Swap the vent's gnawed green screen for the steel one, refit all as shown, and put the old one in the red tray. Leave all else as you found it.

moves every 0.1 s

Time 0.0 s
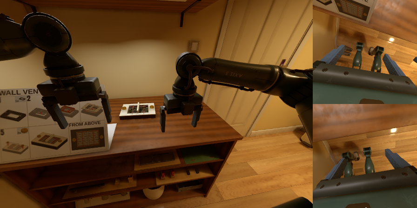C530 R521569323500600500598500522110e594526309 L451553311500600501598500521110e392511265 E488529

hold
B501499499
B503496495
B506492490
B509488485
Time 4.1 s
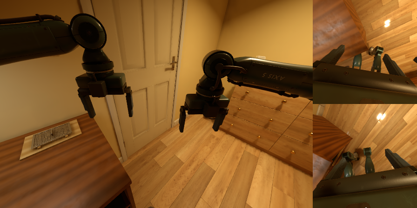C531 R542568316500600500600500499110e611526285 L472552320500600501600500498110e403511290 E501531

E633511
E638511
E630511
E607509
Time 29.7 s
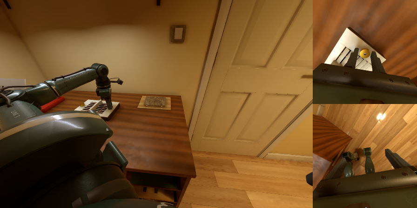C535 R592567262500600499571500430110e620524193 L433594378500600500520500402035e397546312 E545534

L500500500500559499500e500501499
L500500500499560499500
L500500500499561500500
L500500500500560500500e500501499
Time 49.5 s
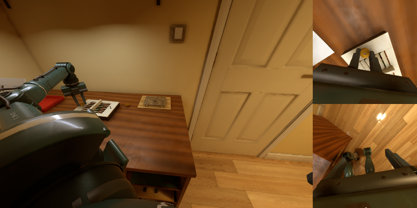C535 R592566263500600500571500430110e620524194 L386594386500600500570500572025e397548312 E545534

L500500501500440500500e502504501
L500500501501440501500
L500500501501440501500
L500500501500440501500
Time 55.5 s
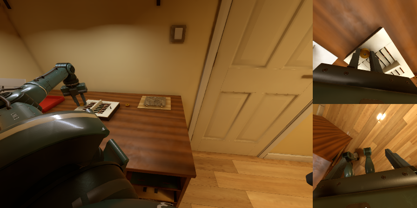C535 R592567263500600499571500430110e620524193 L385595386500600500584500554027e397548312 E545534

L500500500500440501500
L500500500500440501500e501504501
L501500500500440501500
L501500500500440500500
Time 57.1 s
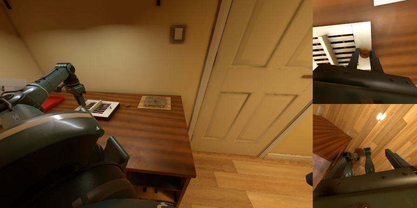C535 R592567263500600499571500430110e620524193 L386595386500600500417500556034e398550312 E545534

L500500500500560499500
L500500499500560499500
L500500499500560500500
L500500500500560500500e500501500
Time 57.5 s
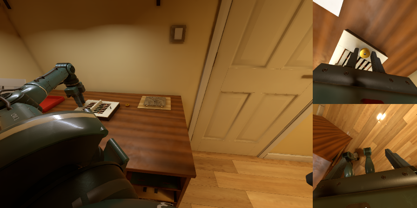C535 R592567262500600499571500430110e620524193 L386595386500600500480500598035e397549312 E545534

L500500500500560500500
L500500500500560499500
L500500500499560499500
L500500500499560500500
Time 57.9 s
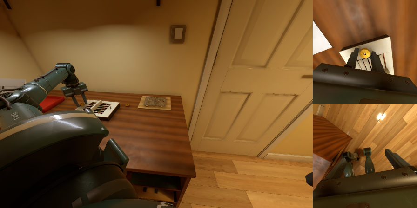C535 R592567263500600499571500430110e620524193 L386595386500600500565500576035e397548312 E545534

L500500501500560500500e500500499
L499500500500559499500
L500500500500560499500
L500500500500560500500
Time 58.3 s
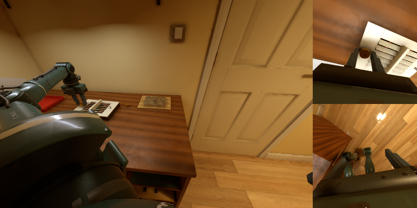C535 R592566263500600499571500430110e620524193 L386594386500600500600500497035e397547312 E545534

L500500500500560500500e500500499
L500500500500560500500
L500500500499560500500
L500500500499560500500
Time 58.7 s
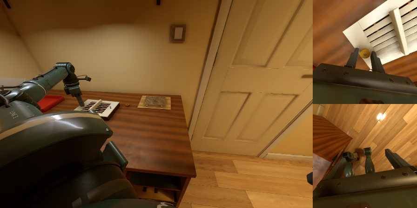C535 R592566263500600499571500430110e620524193 L386594386500600500551500414035e397547311 E545534

L500500500500560499500e501502501
L500500500500560499500
L500500500500560500500
L500500500500560500500
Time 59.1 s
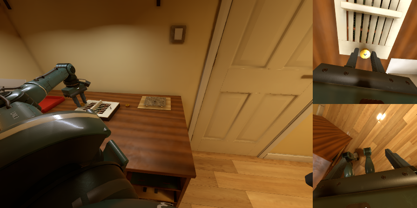C535 R592567262500600499571500430110e620524193 L386595386500600500475500403035e397548312 E545534

L500500500500560499500
L500500500500551500487
L500500500500510500500
L500500500500466500500e501505501
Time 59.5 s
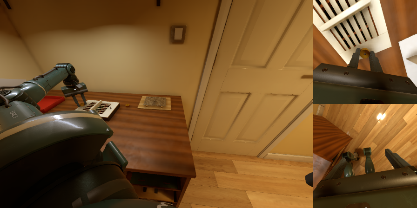C535 R592567263500600499571500430110e620524193 L385595386500600500431500427027e397546311 E545534

L500500500500444500500
L500500500500440501500
L500500500500440501494
L500500500500440501500
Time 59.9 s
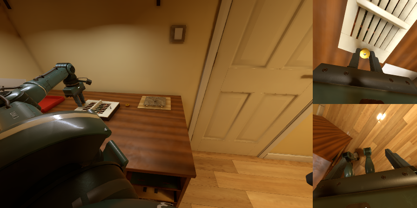C535 R592567263500600499571500430110e620524193 L385595386500600500513500401026e397547312 E545534

L500500500500440500500
L500500500501440500500
L500500500500440501500e501504501
L500500500500440501500
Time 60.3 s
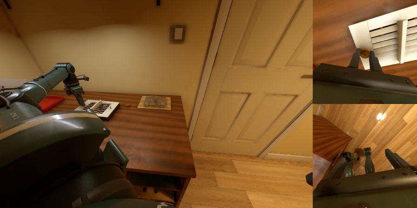C535 R592567263500600499571500430110e620524193 L385595386500600500586500448025e397548312 E545534

L500500500500440501500
L500500500500440501500
L500500500500440501500
L500500500501440501500
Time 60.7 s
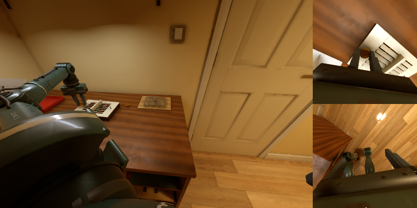C535 R592567263500600499571500430110e620524193 L386595386500600500597500524025e397548312 E545534

L500500500500440501500e501505500
L500500500500440501500
L501500500500440501500
L500500500500440501500
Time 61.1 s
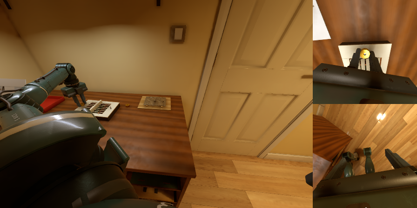C535 R592567263500600499571500430110e620524193 L385595386500600500542500591025e397549312 E545534

L500500500500440500500
L500500500500440501500
L501500500500440501500
L501500500500440501500e501505500
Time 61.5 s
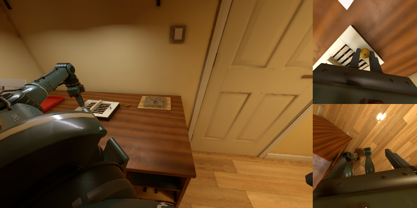C535 R592567262500600499571500430110e620524193 L385595386500600500446500584025e397549312 E545534

L501500500500440501500
L501500500501444501500
L500500500501465500500
L500500500500487500500
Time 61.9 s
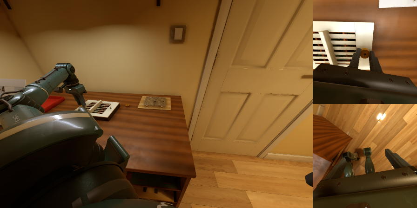C535 R592567262500600499571500430110e620524193 L385595386500600500406500534025e397550312 E545534

hold
hold
L501500501500525500510
L501500501500550499500
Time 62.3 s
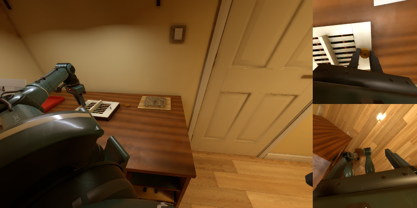C535 R592567263500600499571500430110e620524193 L385595386500600500411500546027e398550312 E545534

L500500500500560499500
L499500499500560500500
L500500500500559500500e500502499
L500500500500560499500
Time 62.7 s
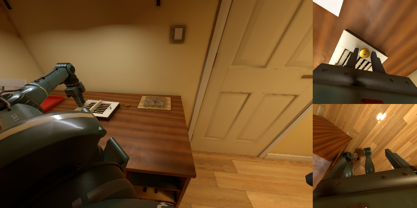C535 R592567262500600499571500430110e620524193 L386594386500600501492499600035e397549312 E545534

L500500500499560499500
L500500500499560500500
L500500500500560500500
L500499500500560499500
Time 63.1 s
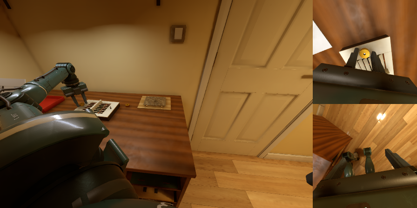C535 R592567263500600499571500430110e620524193 L386594386500600500565500576035e397548312 E545534

L500499500500560499500e500500499
L500500500500560500500
L500501500500560500500
L500500500500560500500
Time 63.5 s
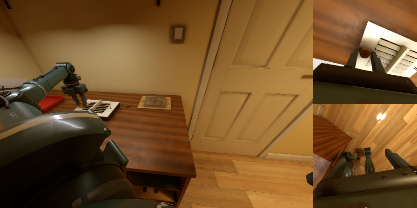C535 R592567263500600499571500430110e620524193 L386594386500600500599500486035e397547311 E545534

L500500500499560500500e501500502
L500500500499560499500
L500500500500560499500
L500500500500560500500
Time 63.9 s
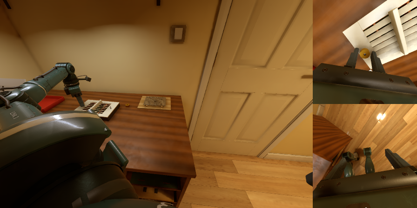C535 R592567263500600499571500430110e620524193 L386594386500600500551500414035e397547311 E545534

L500500500500559500500
L500500501500560499500e501501501
L499500500500560499500
L500500500500560500500
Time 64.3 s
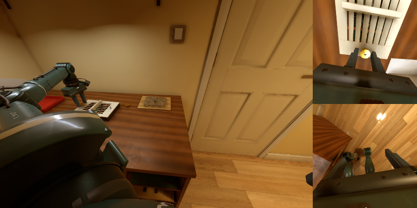C535 R592567263500600499571500430110e620524193 L386595386501600500475500403035e397547312 E545534

L500500500500560500500
L500499500500552500487
L500500500500510500500e501504500
L500500500500466500500
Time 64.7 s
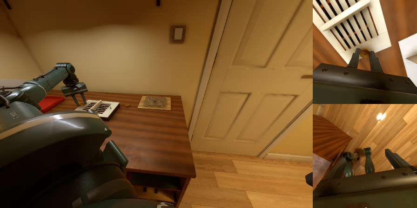C535 R592567263500600499571500430110e620524193 L385595386500600500425500433028e397547312 E545534

L500500500500444500500
L500500500500440501500
L500500500500440501493
L501500500501440501504
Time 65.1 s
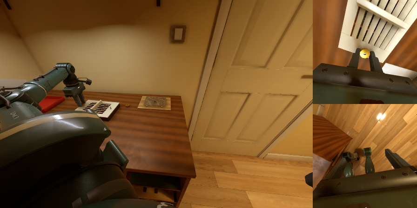C535 R592567262500600499571500430110e620524193 L385595386500600500513500401027e397547312 E545534

L501500500500439500500
L500500500500440500500e501504501
L500500501500440500500
L500500501500440500500
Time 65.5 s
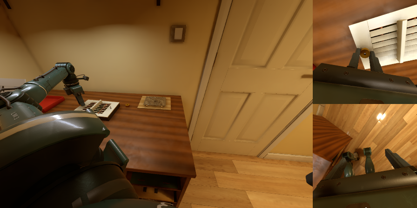C535 R592567263500600499571500430110e620524193 L385594386500600500586500448027e397548312 E545534

L500500501501440501500
L500500501501440501500
L500500501500440501500
L500500501500440501500e501503500
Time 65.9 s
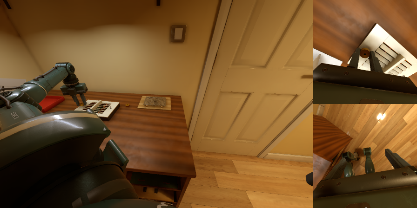C535 R592567263500600499571500430110e620524193 L386594386500600500594500535027e397548312 E545534

L500500501500441501500
L500500501501441501500
L500500501501440501500
L500500500500439501500e501504500
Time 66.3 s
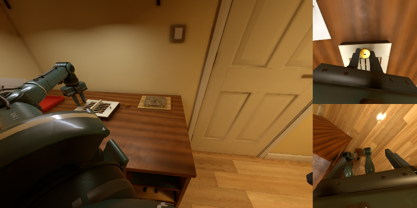C535 R592567263500600499571500430110e620524193 L386594386500600500531500595027e397548312 E545534

L500500500500440501500
L500500500500441501500
L500500500500440501500
L500500500500440500500
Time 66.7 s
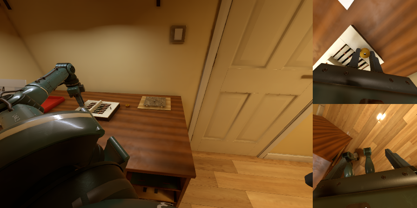C535 R592568262500600499571500430110e620524193 L385595386500600500446500584027e397550312 E545534

L500500500500440500500
L500500500500444501500
L500499500500464501500e501505500
L500498500
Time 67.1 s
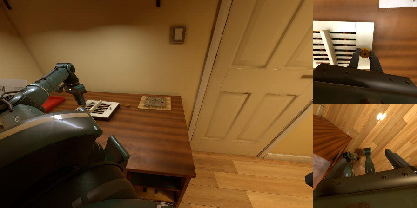C535 R592568262500600499571500430110e620524193 L385594386500600500407500536027e398551312 E545534

L500498500
L500499500500500500500
hold
hold
L500488499
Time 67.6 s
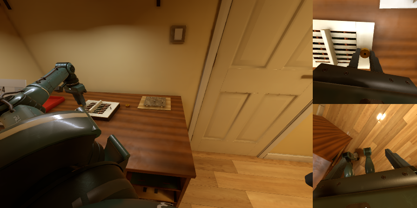C535 R592568262500600499571500430110e620524193 L385594386500600500406500534027e398551312 E545534

L501477496500503500500
L503480483500520500500
L503491469500538500500e482497466
L503497461500546499500e479489456
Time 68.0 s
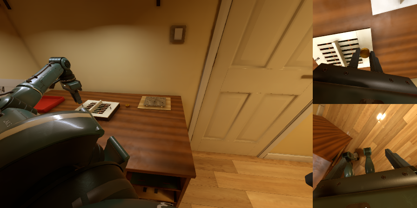C535 R592567262500600499571500430110e620524193 L386587379499600501419499559027e394550305 E545534

L505498458499548499500e481483454
L506500458499549499500e486488455
L505503460499548499500e490489458
L504514467499539499500e493495464
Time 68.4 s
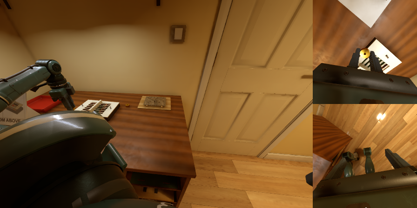C535 R592567263500600499571500430110e620524193 L388587361499600501478499598027e388544286 E545534

L503526475499528499500e496503473
L502533486500515499500
L500533495
L500525500
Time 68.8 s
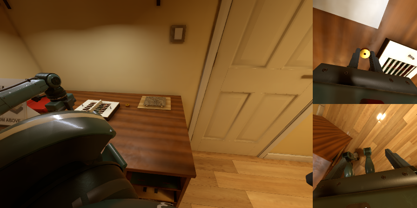C535 R592567263500600499571500430110e620524193 L389599354500600500504500600027e387546279 E545534

L500516501500500500500
L500507500
hold
hold
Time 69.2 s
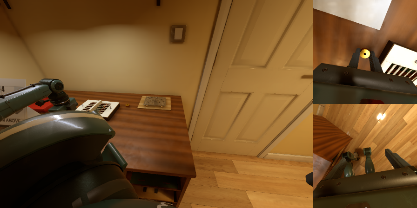C535 R592567263500600499571500430110e620524193 L389604355500600500504500600027e387547279 E545534

hold
L500500500500500500510
L500500500500500500508
hold
hold
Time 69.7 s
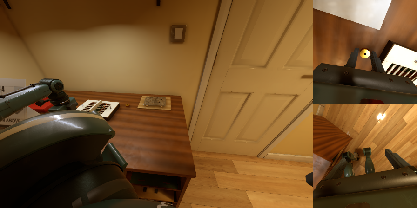C535 R592567263500600499571500430110e620524193 L389604355500600500504500600035e387547279 E545534

L500493500
L500482500
L503472503500503500500
L507467509500509500500
